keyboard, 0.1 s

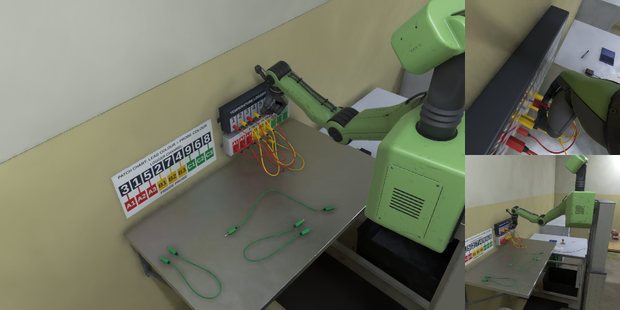R 56 855 1225, -51 86 -9, 61 43 67, 0, tips 18 36 106, 18 58 108, 6 45 62, -10 43 56. Base. Camera 1030, -5 65 76, 100 8 0

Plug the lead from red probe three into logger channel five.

> a1 x1
